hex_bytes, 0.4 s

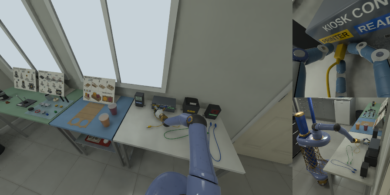R 104 737 748, -27 26 92, 40 91 -14, 28, tips 0 -23 147, 18 10 147, -20 11 147. Base. Camera 780, 0 62 79, 100 0 0

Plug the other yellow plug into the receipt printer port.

7F78167407417BC7EFCFA800800800800800800800800800800800800
